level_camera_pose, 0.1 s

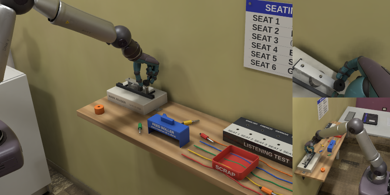R -48 606 1332, -1 100 -1, 74 2 68, 30, tips 16 24 125, 24 68 125, 7 69 126, -10 41 60, -22 40 54. Base. Camera 701, -3 45 89, 100 8 0
R488651583499600499574502568030t500500500i500500500m500500500r500500500l500500500 B500500500

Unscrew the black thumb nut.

R488651583500600499597500524029r500500503l501500504
